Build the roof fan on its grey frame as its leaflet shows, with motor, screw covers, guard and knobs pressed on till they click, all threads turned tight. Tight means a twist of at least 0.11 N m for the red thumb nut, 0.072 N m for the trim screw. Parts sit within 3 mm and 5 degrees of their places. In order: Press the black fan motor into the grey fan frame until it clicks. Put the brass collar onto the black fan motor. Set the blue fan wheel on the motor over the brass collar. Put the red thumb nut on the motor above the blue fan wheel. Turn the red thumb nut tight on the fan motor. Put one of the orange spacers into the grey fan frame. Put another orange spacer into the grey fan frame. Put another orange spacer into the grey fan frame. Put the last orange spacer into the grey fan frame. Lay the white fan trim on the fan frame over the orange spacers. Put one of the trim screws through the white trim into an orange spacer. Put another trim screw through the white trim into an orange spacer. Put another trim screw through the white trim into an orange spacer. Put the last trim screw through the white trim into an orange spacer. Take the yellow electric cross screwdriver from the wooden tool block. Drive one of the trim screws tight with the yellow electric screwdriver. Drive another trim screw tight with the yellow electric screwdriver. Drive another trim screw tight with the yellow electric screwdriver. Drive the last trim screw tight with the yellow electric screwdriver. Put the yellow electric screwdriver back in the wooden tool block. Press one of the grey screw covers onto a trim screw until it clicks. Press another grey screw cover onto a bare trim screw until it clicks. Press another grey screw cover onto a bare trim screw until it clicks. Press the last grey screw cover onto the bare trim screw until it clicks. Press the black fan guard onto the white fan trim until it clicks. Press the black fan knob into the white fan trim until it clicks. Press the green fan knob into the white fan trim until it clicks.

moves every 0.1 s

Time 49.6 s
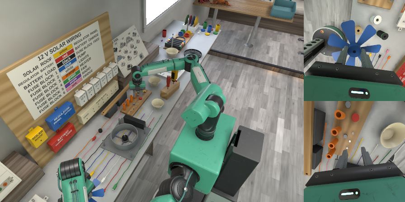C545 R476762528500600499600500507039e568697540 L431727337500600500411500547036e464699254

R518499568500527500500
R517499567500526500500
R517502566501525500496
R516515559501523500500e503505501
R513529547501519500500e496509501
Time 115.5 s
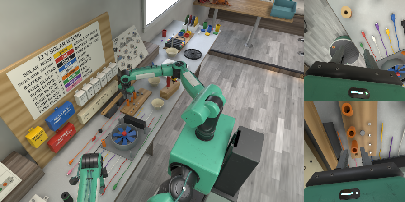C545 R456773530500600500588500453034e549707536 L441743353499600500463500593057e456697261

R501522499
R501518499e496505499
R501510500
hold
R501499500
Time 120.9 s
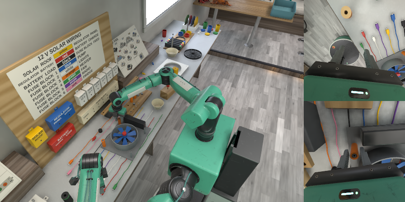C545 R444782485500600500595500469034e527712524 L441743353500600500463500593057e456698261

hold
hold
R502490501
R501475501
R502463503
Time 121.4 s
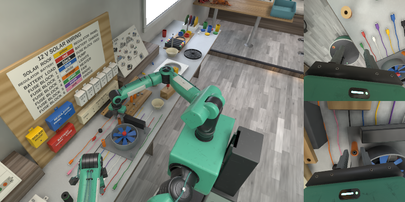C545 R444776486500600500595500469034e528710525 L441743353500600500463500593057e456698261

R504460508
R509466524500502500500e513484508
R514477544500504500500e526488515
R519486558500506500500e532495518
R521490562500506500500e532499517
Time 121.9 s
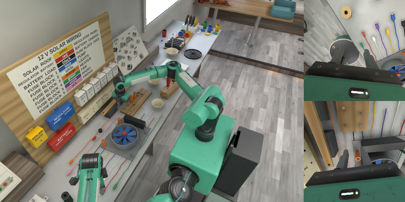C545 R451763505500600500593500463034e538703531 L441743353500600500463500593057e456698261

R520490562500505500500e529498514
R520489561500505500500e528498512
R519490560500506500500e526500510
R519491559501506500500e522500508
R515500547501504500500e515502505
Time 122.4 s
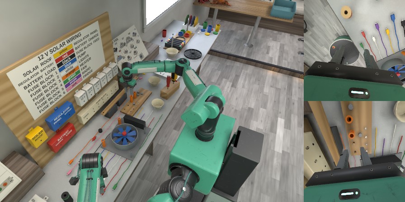C545 R461758536499600500589500454034e553703537 L441743353499600500463500593057e456698261

R510513527e505505502
R504517510500501500500
R501508503
hold
hold
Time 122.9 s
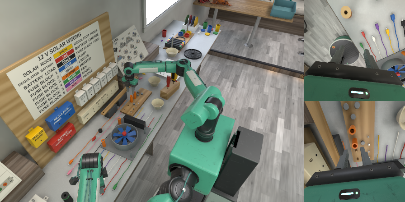C545 R462763541499600500588500453034e555704538 L441743353499600500463500593057e456699261

hold
R501512499
R501524499
R502529499
R501525500
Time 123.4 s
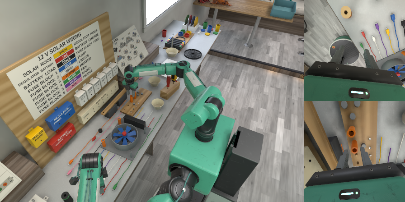C545 R462773541500600500588500453034e555708538 L441743353500600500463500593057e456699261

R501522499
R501517499
R501510500
R501503500
hold
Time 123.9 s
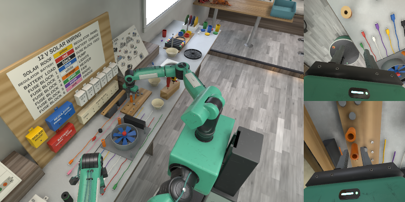C545 R462779541500600500588500453034e555711538 L441743353499600500463500593057e456699261

R501499499500500500479
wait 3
R501499500500500500490
R501499500500500500490
hold
hold
R501487499
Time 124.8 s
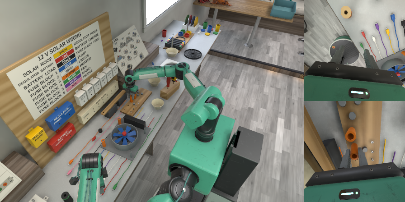C545 R462779541500600500588500453021e555711538 L441743353499600500463500593057e456699261

R501474499e500489500
R501467500e499485499
R501468500e498485499 Le499499501
R502470500
R500467500
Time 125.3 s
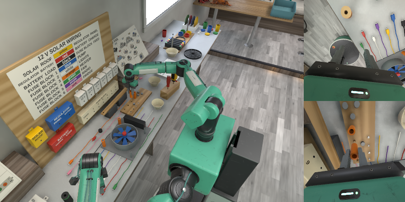C545 R462764540500600500588500453021e556705538 L441743353499600500463500593057e456698261

R501470500
R501470498
R502474489501497500500
R503481477501493500500
R504489459500488500500e496492498
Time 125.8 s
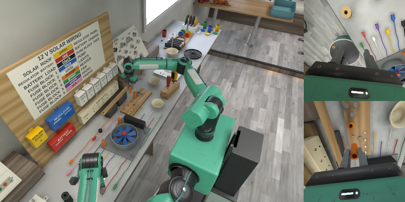C545 R463751536500600501590501457021e556700538 L441743353499600500463500593057e456698261

R505496443499484500500
R505500433500481499500
R506500431500480499500
R506500430499480500500
R506500430499480500500e479496492
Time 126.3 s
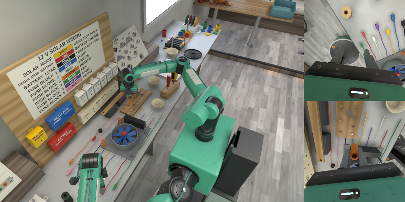C545 R464750507500600501599500485021e551699536 L441743353499600500463500593057e456698261

R506501431499480500500e474494489
R505501431499480500500
R505501431499480500500
R506500431500480500500
R506500431500480500500
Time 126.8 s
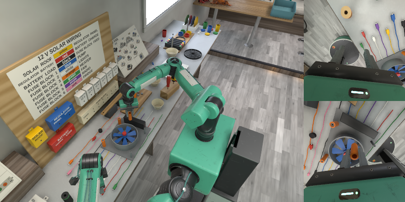C545 R466751467500600501597500524021e536697528 L441743353500600500463500593057e456698261

R506500431499480500500e459496472
R506500431499480499500
R506500432500480500500
R506501434500481500500
R506503439499482500500
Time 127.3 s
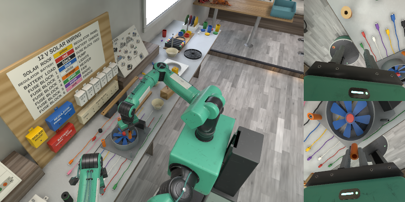C545 R468752431500600501582499557021e513695511 L441743352499600500463500593057e456698261

R504512458499488500500
R503520479499494500500e487509486
R502516494
hold
R501499501500500501500
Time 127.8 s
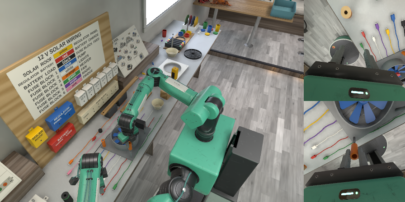C545 R469758419501600500575500566021e506698503 L441743353500600500463500593057e455698262

hold
R501501500
R501512500
R501523500
R502523500
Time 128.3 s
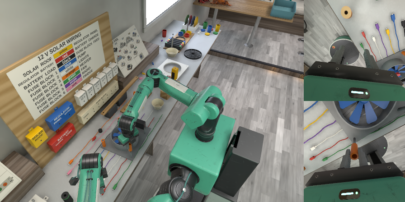C545 R469763419500600500575500567021e506700503 L441743353499600500463500593057e456698261

R502518500
R502516500
R501517500
R501522500
R501525500
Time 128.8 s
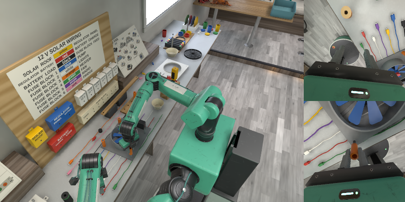C545 R469773419500600501575499566021e505707503 L441743353499600500463500593057e456698262

R501525500
R501522500
R501513500
hold
R501500500
hold
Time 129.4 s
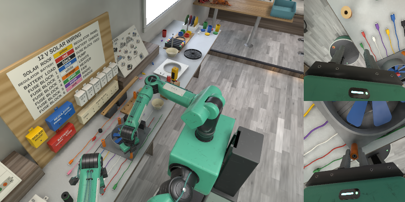C545 R469782419500600501575500567021e504712502 L441743353499600500463500593057e456698261

R501500500499500500509
hold
R501500500500500500513
hold
R501496500e500494501
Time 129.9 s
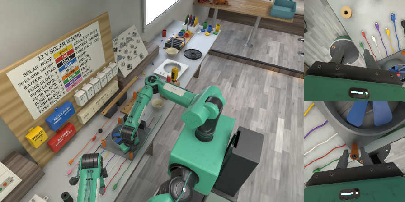C545 R469783419500600501575499567034e504712502 L441743353500600500463500593057e456698261

R501482501
R502468502
R502461509500502500500
R501463520500506500500
R500475540500512500500
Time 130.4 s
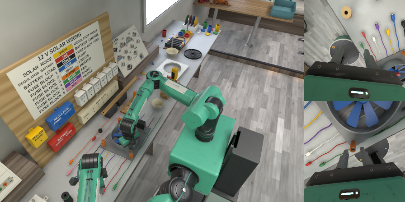C545 R469768422500600500577500564034e508704506 L441743352500600500463500593057e456698262

R500488558500517500500
R500494567500520500500e542496540
R500494568500521500500e544495537
R500494567500520500500e543498532
R500495566500520500500e542500528
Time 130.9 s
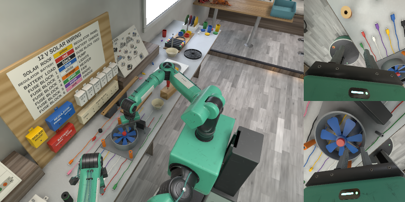C545 R469764455500600500594500534034e529701525 L441743353499600500463500593057e456698261

R500495567501520500500e540501524
R500495568501521500500e538501520
R500495568500521500500e535500516
R500495567500520500500e533501514
R499494567501520501500e529499511
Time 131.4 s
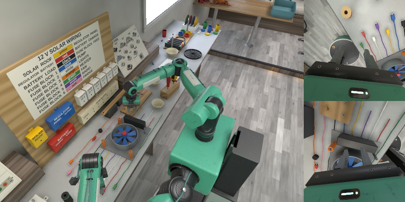C545 R468761491500600499600500497034e550702536 L441743353499600500463500593057e456698261

R499495567501520500500
R499495567501520500500
R500495567500520500500
R500495567500520500500
R500494567501520500500e506498501
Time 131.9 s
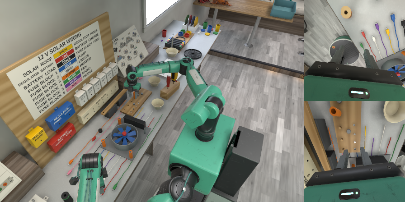C545 R468759526500600499592500462034e560703539 L441743353499600500463500593057e456698261

R499495565501520501500e500496500
R499497560501519501500
R499508541501513500500
R500519520501506500500
R500515505
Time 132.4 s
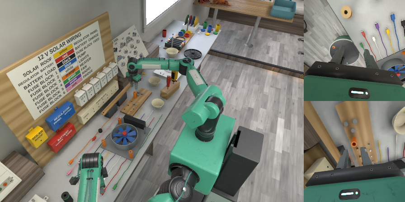C545 R468762551500600499579500439034e560704539 L441743353499600500463500593057e456698261

R500505500
hold
hold
hold
R501499500
R501505500
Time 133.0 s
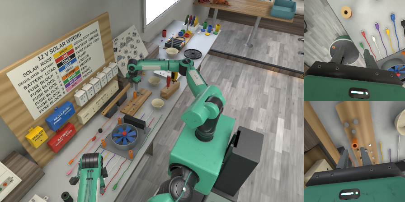C545 R468763552500600500579500439034e560704539 L441743353499600500463500593057e456698261

R501517500
R501526499
R501527499
R501524499
R502520499
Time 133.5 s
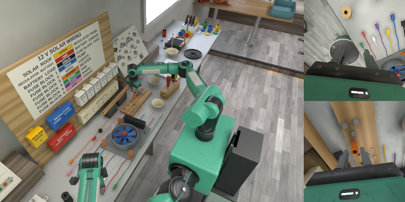C545 R468775552500600500579500439034e560709539 L441743353499600500463500593057e456698261

R501514499
R501506500
hold
hold
R501499499500500500479
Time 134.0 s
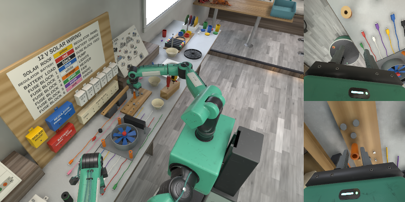C545 R468779552500600500579500439034e560711539 L441743353499600500463500593057e456698261

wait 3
R501499500500500500490
R501499500500500500490
hold
hold
R501487499e498492499 Le499500500
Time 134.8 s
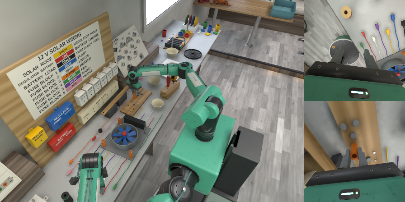C545 R468779552500600500579500439021e560711539 L441743353499600500463500593057e456698261

R501476499
R501469500
R501470500
R501470500
R501471500
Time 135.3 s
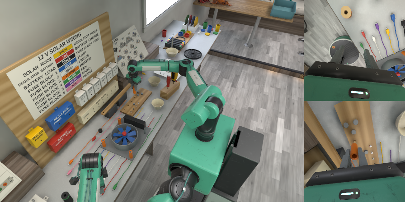C545 R468764552500600500579500439021e561705539 L441743353499600500463500593057e456698261

R501470499
R502471497e497488499
R504475486500494500500e502487499
R508480473500487500500e506490500
R513489456500480500500
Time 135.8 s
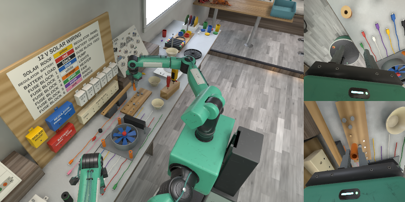C545 R470752544500600500586501449021e563700539 L441743353500600500463500593057e456698261

R515494443500475500500
R517499437500471499500
R518500436499471499500
R517500436499471500500e499499500
R517500436499471500500e495497499
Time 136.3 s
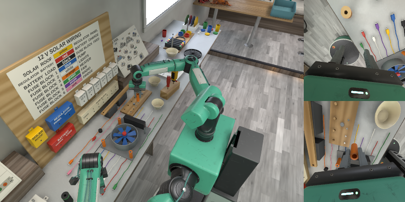C545 R477751515499600501600501492021e567699540 L441743353500600500463500593057e456698261

R517500436499470499500e489498498
R518501435499470499500e483499496
R517500435499470499500e479498495
R517500436499471500500e474496492
R517501438499472500500
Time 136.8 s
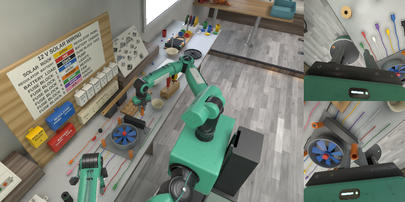C545 R486751478500600501588500548021e559697538 L441743353500600500463500593057e456698261

R516503443499474500500
R511512461499482500500
R506519480500491500500
R503515494
R502506499499499500500
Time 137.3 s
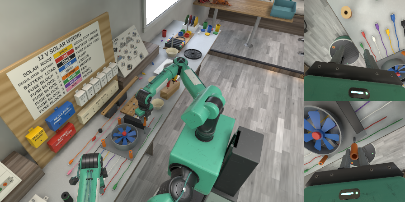C545 R490758464500600500575500566021e549699535 L441743353500600500463500593057e456698261

R501500500
R501499500500500500500
R501501500
R501513500
R501524500
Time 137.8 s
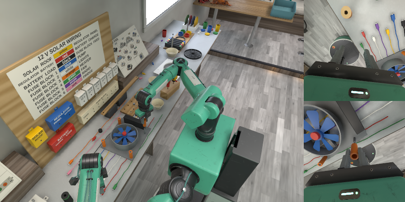C545 R490761464500600500575500567021e549701535 L441743353499600500463500593057e456698261

R501524501
R501518501
R502516500e499506500
R502518500e499506500
R501521499
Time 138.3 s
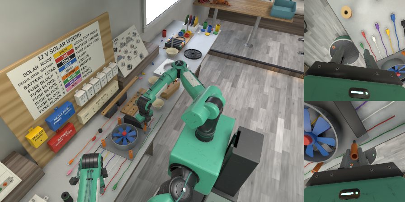C545 R490772465500600500575500567021e548706535 L441743353499600500463500593057e456698261

R501525500
R501525500
R501523500
R501513500
R501504500
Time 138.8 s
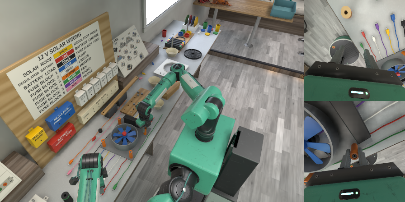C545 R490782465500600500575500567021e547712535 L441743353499600500463500593057e456698261

hold
hold
R501500500500500500509
hold
R501500500500500500513
hold
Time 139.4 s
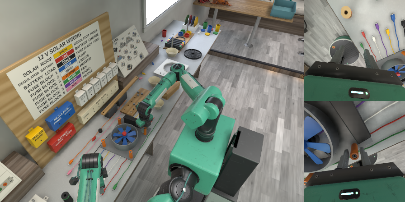C545 R490782465500600500575500567034e547712535 L441743353500600500463500593057e456698261

R501497500
R501484500
R501469501
R501461507e508479503
R502464517500498500507e517480506
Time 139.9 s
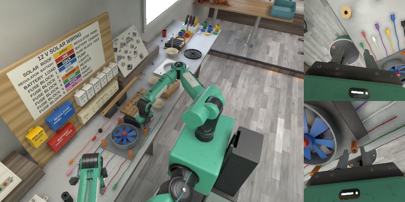C545 R490772465500600500575500567034e549707536 L441743353500600500463500593057e456698261

R503477536500496500500e532489511
R504492554500494500512e542500512
R504497565500493500500e547503512
R505500566500492500505e545502509
R505500565500492500500
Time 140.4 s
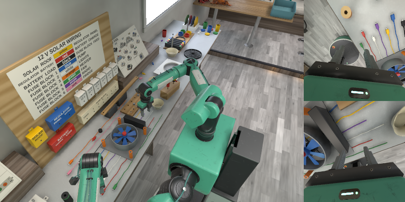C545 R491766492500600500567500574052e570705541 L441743353499600500463500593057e456698261

R504499564501492500506
R504498564501492500500
R504499565501493500506
R504499565501493500500e519500501
R504499565501492500506e513499500 Le499499500
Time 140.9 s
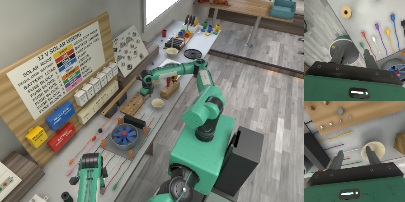C545 R494766526500600500556500583064e585707542 L441743353499600500463500593057e456698261

R503499564501492500500e508500500
R503500565501493500506e502504500
R503498564500493500500e497500500
R504499564501492500505e494500500
R503499564501492501500e489499500
